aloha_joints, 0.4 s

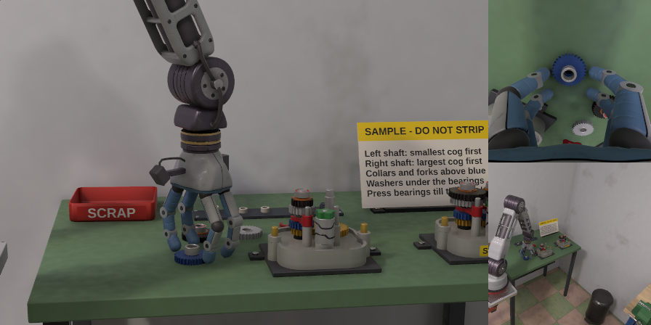R joints -27 28 126 1 26 -101, 682 197 20, -1 0 -100, -61 79 1, 57, tips 19 -36 147, 18 36 147, -18 35 146, -18 -36 146. Torso joints 375. Camera 581 -983 406, 14 97 -21, 99 -14 0
[-0.468, 0.486, 2.198, 0.014, 0.462, -1.771, 0.45, 0.019, -0.036, 0.147, 0.018, 0.036, 0.147, -0.018, 0.035, 0.146, -0.018, -0.036, 0.146, 0.375]

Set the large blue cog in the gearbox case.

[-0.467, 0.502, 2.200, 0.014, 0.443, -1.772, 0.41, 0.019, -0.032, 0.146, 0.018, 0.033, 0.146, -0.018, 0.032, 0.146, -0.018, -0.033, 0.146, 0.375]
